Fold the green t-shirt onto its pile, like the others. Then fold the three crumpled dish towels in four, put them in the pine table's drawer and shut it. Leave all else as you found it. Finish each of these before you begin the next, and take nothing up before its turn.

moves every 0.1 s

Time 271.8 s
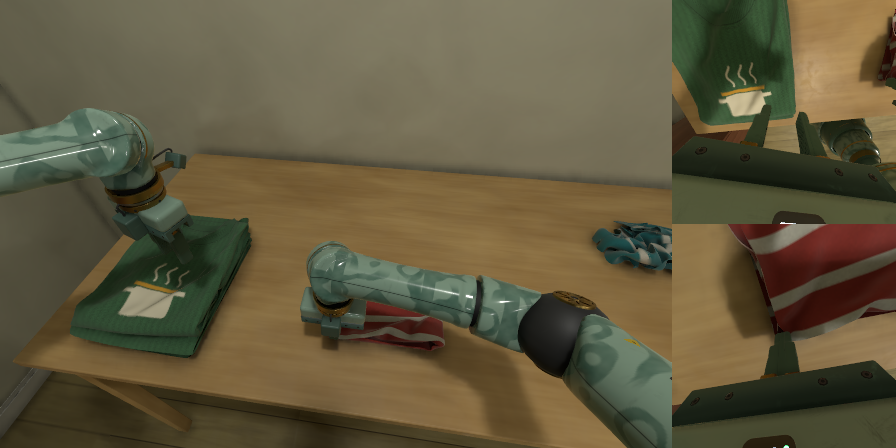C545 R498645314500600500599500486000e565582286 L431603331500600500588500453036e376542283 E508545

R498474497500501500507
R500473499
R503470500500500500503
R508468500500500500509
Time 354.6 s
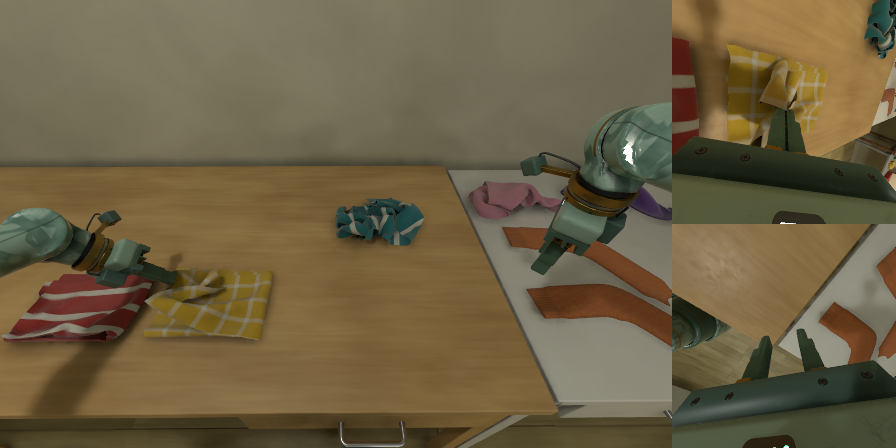C545 R585598323500600500565500576036e628549265 L415630339556581519583446486001e371562260 E500545

L499484507504502491500
L499484507503502491500
L499484507503502491500e501498503
L499484506504502492500
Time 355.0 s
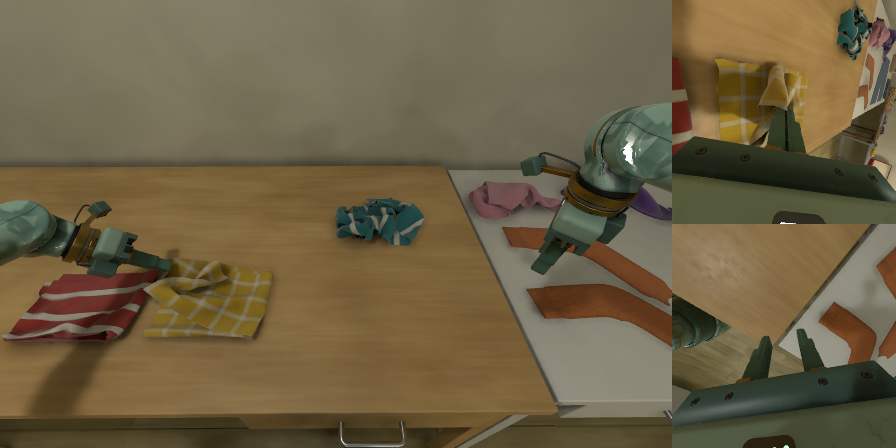C545 R585598323500600500565500576036e628549265 L415623342566572521575436481001e371562261 E500545

L499485506504502492500
L499491503502502495500
hold
hold
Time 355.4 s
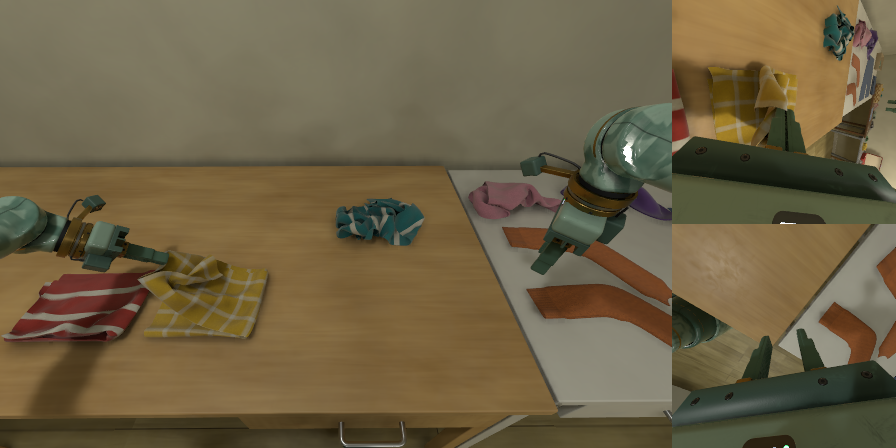C545 R585598323500600500565500576036e628549265 L414620343571567521571433478001e371562261 E500545

L501499500
hold
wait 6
L498504508502496501500
L496508516504493502500
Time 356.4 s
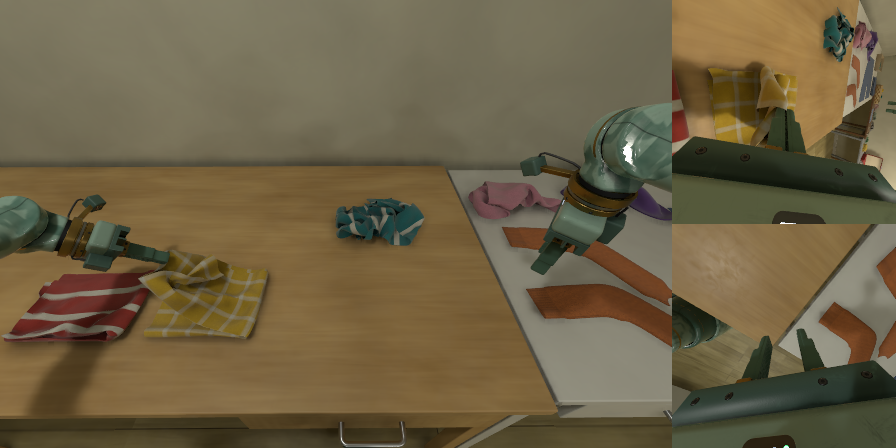C545 R585598323500600500565500576036e628549265 L414621344570567524571433479001e371562262 E500545

L495511518504492502500
L495511516504492502500
L495512511503493503500
L495512507502494503500
